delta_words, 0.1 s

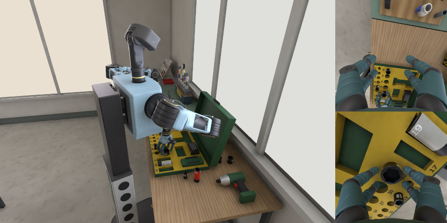R -21 768 956, -3 100 4, -76 0 -65, 50, tips 18 -33 131, 19 33 131, -19 33 131, -19 -32 131. L -96 576 1337, 1 100 0, 95 -1 32, 61, tips 18 39 131, 19 -39 131, -19 -39 131, -19 39 131. Base. Camera 812, 0 45 89, 100 1 0

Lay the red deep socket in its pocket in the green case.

R up 28 near 1 tipleft 1 open 18t500491500i500509500m500509500r500491500 L right 0 open 1t500500500i500500500m500500500r500500500 B500500500
